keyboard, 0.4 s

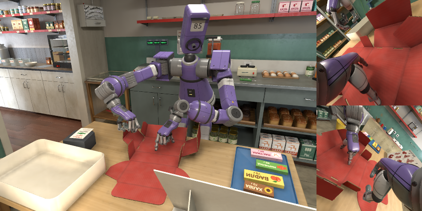R -154 447 856, -4 99 -11, 94 0 -34, 15, tips 17 26 106, 17 68 107, 6 43 74, -10 40 66. L 17 567 943, -1 100 -1, 77 1 63, 72, tips 15 13 123, 15 -104 124, 6 -43 74, -10 -40 66. Base. Camera 580, -1 34 94, 100 3 0

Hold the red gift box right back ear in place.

R> a1 f56 s4 k1 L> x15 thumb 0 2 -1
